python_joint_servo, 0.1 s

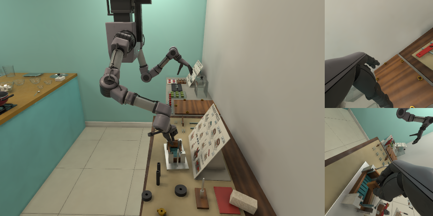R joints -15 58 84 106 -64 -123, 343 -499 135, 37 4 -93, -4 100 2, 3, tips 15 36 124, 21 55 126, 5 54 125, -12 43 56, -28 40 51. L joints 7 3 131 3 -101 2, 449 280 335, 0 0 -100, -100 0 0, 96, tips 15 12 123, 26 -105 124, 5 -106 125, -16 -106 122, -40 -102 103. Torso joints 683. Base. Camera 332 -1458 788, -4 91 -41, 100 5 0
right.servo_j([-0.267, 1.018, 1.469, 1.853, -1.124, -2.148])
right.gripper.move(0.003)
right.move_thumb(0.015, 0.036, 0.124)
right.move_index(0.021, 0.055, 0.126)
right.move_middle(0.005, 0.054, 0.125)
right.move_ring(-0.012, 0.043, 0.056)
right.move_little(-0.028, 0.040, 0.051)
left.servo_j([0.131, 0.055, 2.282, 0.048, -1.766, 0.036])
left.gripper.move(0.096)
left.move_thumb(0.015, 0.012, 0.123)
left.move_index(0.026, -0.105, 0.124)
left.move_middle(0.005, -0.106, 0.125)
left.move_ring(-0.016, -0.106, 0.122)
left.move_little(-0.040, -0.102, 0.103)
torso.move(0.683)
base.move(0.000, 0.000, 0.000)

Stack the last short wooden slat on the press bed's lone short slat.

right.servo_j([-0.023, 0.920, 1.211, 1.723, -1.389, -2.289])
right.gripper.move(0.000)
right.move_thumb(0.018, 0.058, 0.115)
right.move_index(0.020, 0.041, 0.120)
right.move_middle(0.005, 0.043, 0.119)
right.move_little(-0.027, 0.040, 0.051)
left.servo_j([0.130, 0.057, 2.282, 0.051, -1.766, 0.038])
